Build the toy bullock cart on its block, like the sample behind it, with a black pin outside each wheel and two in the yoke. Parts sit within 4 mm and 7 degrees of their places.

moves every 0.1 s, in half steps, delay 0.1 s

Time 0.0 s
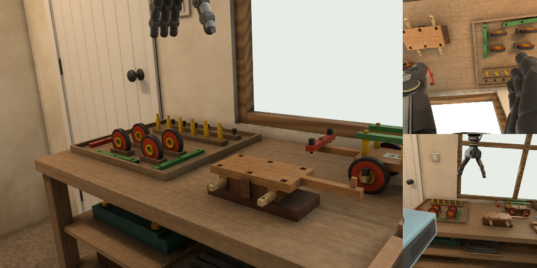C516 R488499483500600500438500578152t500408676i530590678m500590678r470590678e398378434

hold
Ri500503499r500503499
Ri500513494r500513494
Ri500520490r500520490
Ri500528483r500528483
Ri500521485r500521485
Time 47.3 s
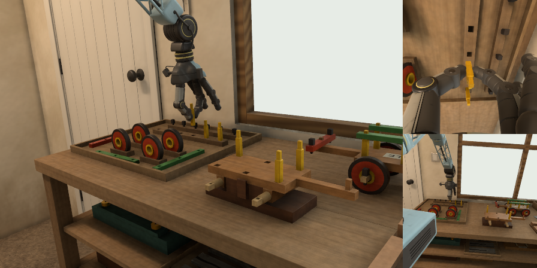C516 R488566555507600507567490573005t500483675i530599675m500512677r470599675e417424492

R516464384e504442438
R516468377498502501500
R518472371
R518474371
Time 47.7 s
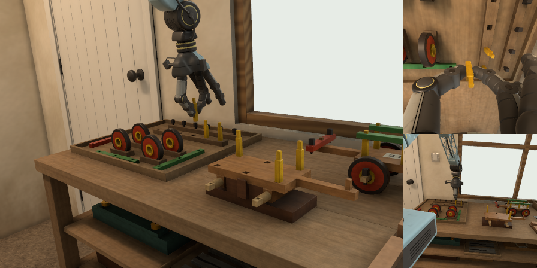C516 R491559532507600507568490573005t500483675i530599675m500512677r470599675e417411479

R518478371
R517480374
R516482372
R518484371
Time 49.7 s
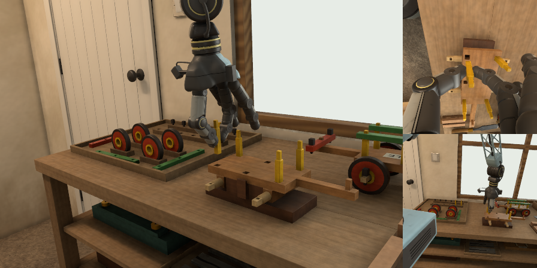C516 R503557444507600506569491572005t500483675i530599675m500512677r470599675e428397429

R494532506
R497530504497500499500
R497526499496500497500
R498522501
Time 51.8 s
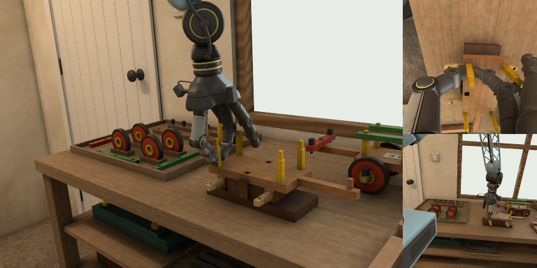C516 R502568444506600506569492571007t500483675i530599675m500513678r470599675e434403430

Rm500501500
Rt500499499
Rm500500499
Rt500497500m500501499
Rt500493500i500508495m500507499r500508495
Rt500492501i500514491m500509500r500515491
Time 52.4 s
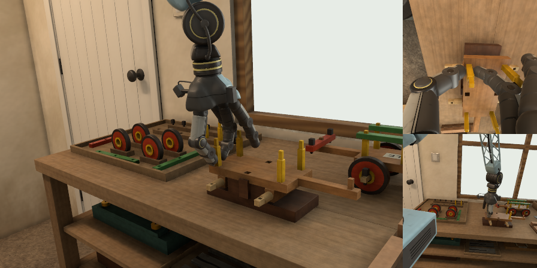C516 R502568444506600506569492571012t500480675i530599675m500515677r470600675e434404430

Rt500495501i500519487m500507501r500519487
Rt500499501i500515489m500503501
Ri500512491r500509492
Ri500507494r500508493
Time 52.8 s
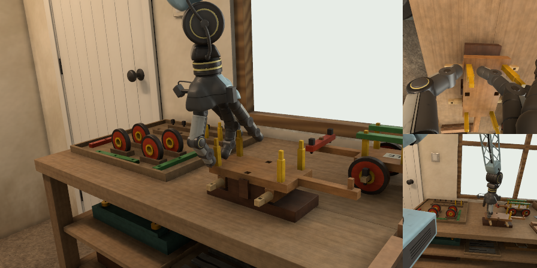C516 R502568444506600506569492571025t500475676i530618662m500523678r470616665e434404430

Rr500508493
Ri500501499r500507494
R500494500r500503497
R500472500i500503497r500505496
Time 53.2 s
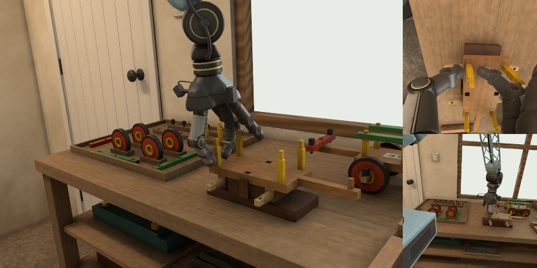C516 R502568444506600506569492571025t500475676i530621661m500523678r470621661e434404430

R500444500i500504496r500505496
R500418500r500505496
R497412504t500498500i500503497m500502500r500503497
R488436516500492500500t500494500m500505500
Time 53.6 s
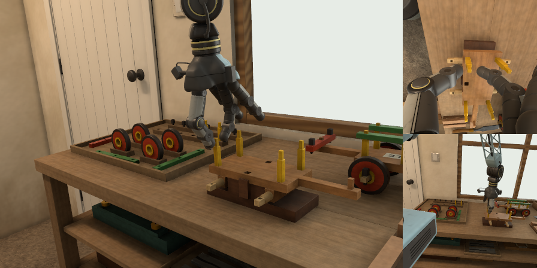C516 R502555444506600506569492572025t500475676i530621660m500523678r470624657e428398430

R476468534499480503500t500491500m500508500r500502498
R460492556500464504500t500489500i500503497m500510500
R449504574500450504500t500488500m500511500
R443510582502442503500t500488500i500503497m500512500
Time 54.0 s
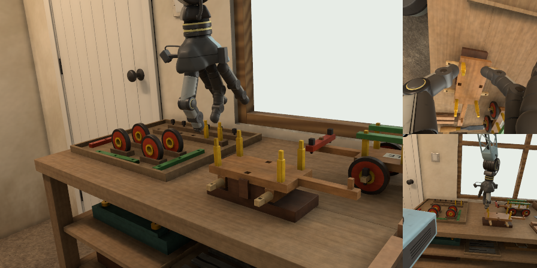C516 R496549453503600507555493583043t500466676i530619662m500532678r470623659e422392430

R442512585505436504500t500488500i500503497m500512500
R443516582505434504500t500488500i500503497m500512500
R443518579505434504500t500488500i500503497m500512500e509510509
R445520578506436503500t500488500m500511500e514514508
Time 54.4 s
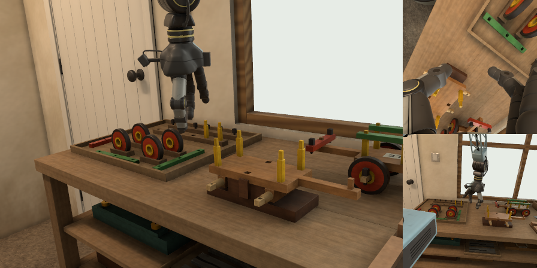C516 R484552470498600509512492599071t500452676i530617664m500546678r470623658e422392431

R445522578508436502500t500488500i500505496m500511500e519518505
R446524576511436503500t500491500e524520503
R445526578511436503500e528526505
R443530579510436501500i500505496
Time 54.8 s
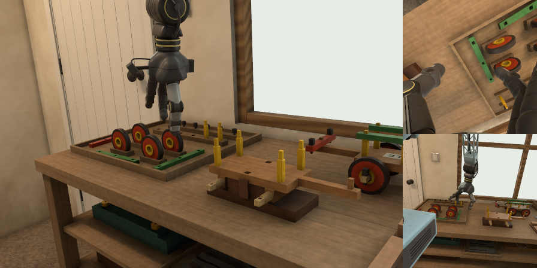C516 R472556487491599511466486593095t500440676i530620662m500558678r470623658e425395433

R443532579512440500500i500505496
R450534571512450500500
R460534556509464500500
R476534536505480502500
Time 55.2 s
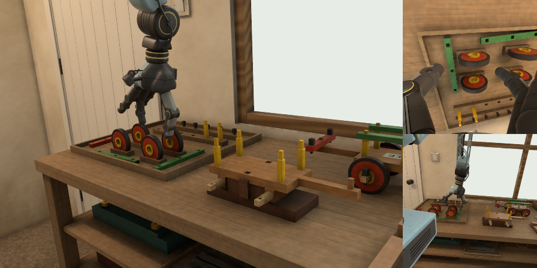C516 R461563502486598513432480571097t500439676i530623658m500559678r470623658e431402436

R487530518503494501500i500502498
R497518506
hold
hold
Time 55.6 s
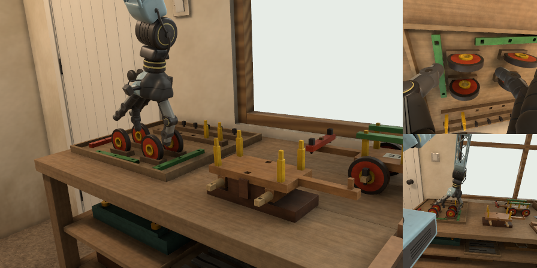C516 R459569506485598514428479566097t500439676i530623659m500559678r470623658e435407439

Ri500503497
hold
hold
R499514498
R497530499
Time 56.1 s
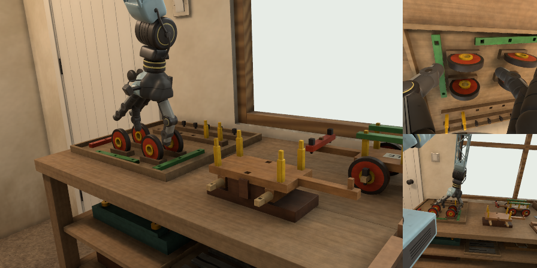C516 R459569506485598514428479567097t500439676i530622659m500559678r470623658e435407439

R497540499498500501500
R499540498
R499534498
R498526501
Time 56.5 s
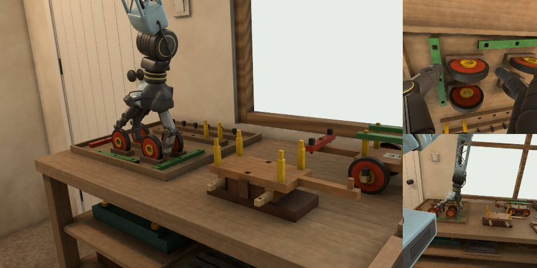C516 R459577506484598513429479567097t500439676i530622659m500559678r470623658e438411442

R498514501
hold
hold
Rt500501500i500502498m500499500r500501498
Rt500505500m500495500
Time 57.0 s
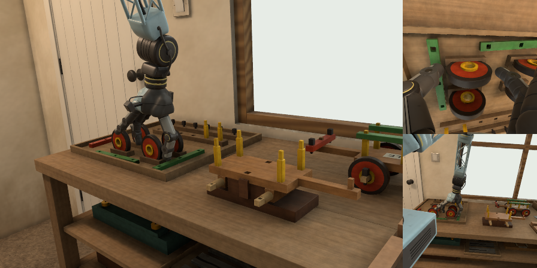C516 R459579506484598514429479567097t500439676i530622659m500559678r470623658e440414443

hold
Ri500503497m500495500
Rm500495500
Rm500495500
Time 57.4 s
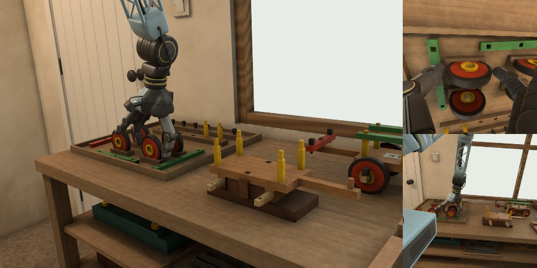C516 R459579506484598514429479567088t500443676i530621660m500554678r470619662e439414443

Rt500502500m500495500
Rt500503500m500495500
Rt500504500m500495500
Rt500502500
Rt500509499i500501499m500486498r500502498
Rt500516498i500497502m500475495r500499501
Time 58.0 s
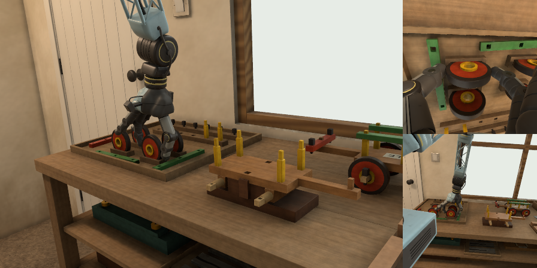C516 R459579506484598514429479567081t500444676i530621661m500548678r470619662e439414443

Rt500518498i500494505m500472494r500495504
Rt500520498i500493505m500471494r500494504
Ri500495503r500494505
Ri500496503m500471494r500493504
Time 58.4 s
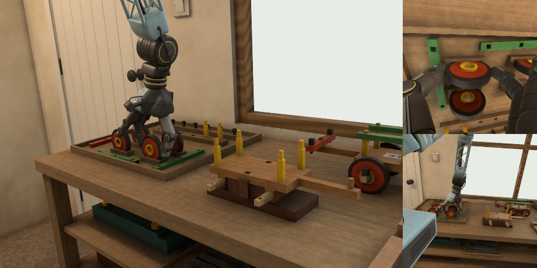C516 R459579506484598514429479567078t500446676i530612667m500547678r470612667e439414443

Ri500493504r500492505
R500496500
R500482500i500496502r500493504
R500466500i500495502
